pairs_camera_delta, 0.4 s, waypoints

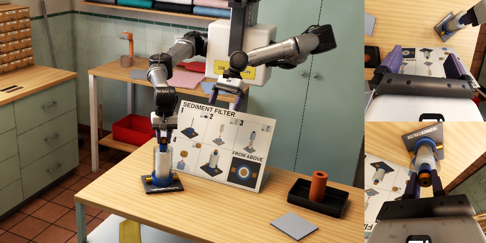R -72 67 1683, -5 92 38, -98 3 -18, 27. L 159 -66 1670, -33 94 -5, -82 -25 51, 94. Base. Camera 911, 5 -92 -38

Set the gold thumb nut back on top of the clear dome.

R: position x=+0 y=+2 z=+1 rotation rx=-2.8 ry=+52.0 rz=+21.6 grip=-11 | L: position x=+0 y=+0 z=+0 | base forward=+0 left=+0 turn_left=+0.0
